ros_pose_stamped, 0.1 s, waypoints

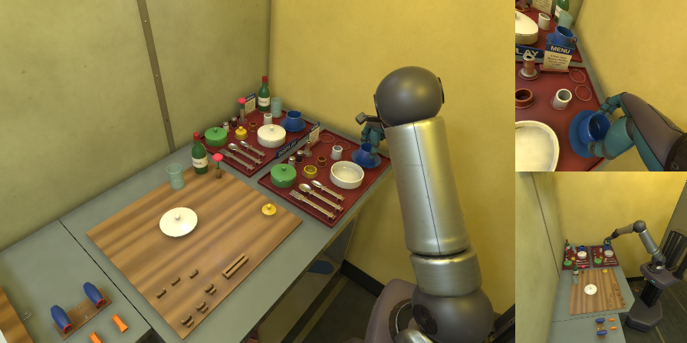R 254 -557 59, 1 0 -100, 41 -91 0, 49, tips 15 11 125, 24 75 125, 6 75 125, -10 43 56, -22 42 51. Base. Camera 256 357 707, 29 -69 -67, -92 -40 1
pose: {position: {x: 0.2541, y: -0.5573, z: 0.0588}, orientation: {x: -0.978, y: -0.211, z: -0.006, w: 0.001}}
gripper: {position: 0.0486}
thumb: {thumb_x: 0.0149, thumb_y: 0.0115, thumb_z: 0.1246}
index: {index_x: 0.0236, index_y: 0.0753, index_z: 0.1255}
middle: {middle_x: 0.0062, middle_y: 0.0750, middle_z: 0.1249}
ring: {ring_x: -0.0101, ring_y: 0.0430, ring_z: 0.0559}
little: {little_x: -0.0218, little_y: 0.0415, little_z: 0.0513}
base: {forward: 0.0000, left: 0.0000, turn_left: 0.000}

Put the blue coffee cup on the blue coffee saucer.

pose: {position: {x: 0.2545, y: -0.5573, z: 0.0560}, orientation: {x: -0.978, y: -0.211, z: -0.006, w: 0.001}}
gripper: {position: 0.0349}
thumb: {thumb_x: 0.0161, thumb_y: 0.0274, thumb_z: 0.1225}
index: {index_x: 0.0227, index_y: 0.0671, index_z: 0.1243}
middle: {middle_x: 0.0062, middle_y: 0.0677, middle_z: 0.1232}
ring: {ring_x: -0.0104, ring_y: 0.0424, ring_z: 0.0561}
little: {little_x: -0.0211, little_y: 0.0406, little_z: 0.0521}
base: {forward: 0.0005, left: 0.0003, turn_left: 0.000}
